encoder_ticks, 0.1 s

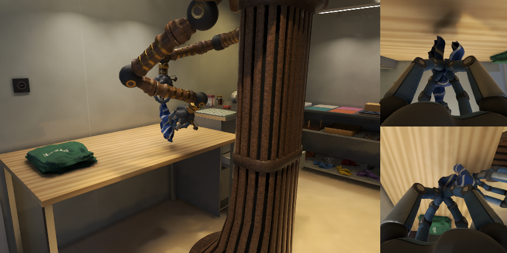R joints 26 85 -105 101 77 -75 -56, 667 -26 1087, 9 0 -100, -68 73 -6, 1, tips 0 -13 173, 12 1 172, 0 8 170, -8 -2 171. L joints 23 59 -129 117 -2 -97 71, 540 -15 953, 76 2 -64, -47 69 -54, 11, tips 0 15 173, 12 0 173, 0 -15 173, -14 1 173. Torso joints 544. Base. Camera -670 1101 1319, 68 -70 -22, -72 -69 0
2349,3019,855,3193,2924,1193,1410,1,0,-13,173,12,1,172,0,8,170,-8,-2,171,2308,2724,579,3376,2027,946,2859,11,0,15,173,12,0,173,0,-15,173,-14,1,173,544,0,0,2048

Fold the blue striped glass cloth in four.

2350,3035,865,3212,2923,1184,1418,0,0,6,160,-17,0,150,0,-18,150,17,0,150,2300,2726,573,3369,2002,940,2864,0,0,-5,160,-18,0,149,0,15,150,16,0,149,545,0,0,2048
